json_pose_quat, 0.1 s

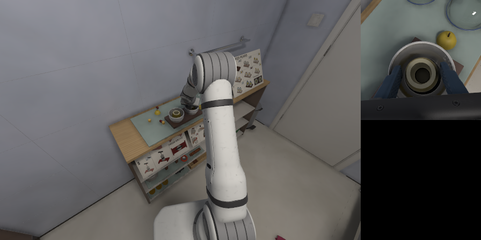R 729 -56 877, 54 -24 -81, -42 -91 -1, 60. Camera 5 137 1472, 71 -11 -70, -16 -99 0
{"arm": {"position": [0.729, -0.056, 0.877], "rotation": [0.063, 0.928, -0.206, 0.303], "gripper": 0.060}}

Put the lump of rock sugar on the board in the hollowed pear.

{"arm": {"position": [0.729, -0.056, 0.888], "rotation": [0.062, 0.928, -0.206, 0.303]}}
